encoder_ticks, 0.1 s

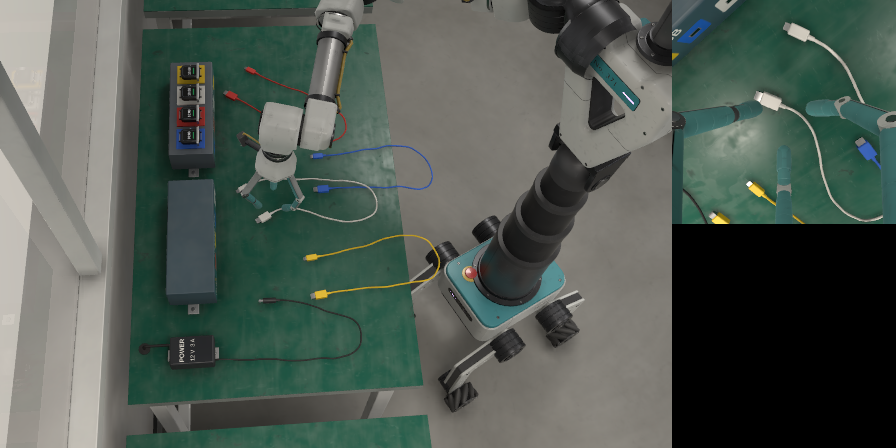R joints 67 55 -83 104 70 -82 -126, 572 -308 69, 5 -4 -100, -100 6 -5, 50, tips 0 -31 200, 27 16 199, -27 16 199. Torso joints 422. Base. Camera 941 398 1544, -28 -35 -89, -85 52 6
2815,2669,1105,3232,2846,1118,613,50,0,-31,200,27,16,199,-27,16,199,422,0,0,2048

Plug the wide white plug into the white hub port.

2828,2614,1098,3128,2911,1091,460,51,0,-31,200,28,16,200,-28,16,200,422,0,0,2048
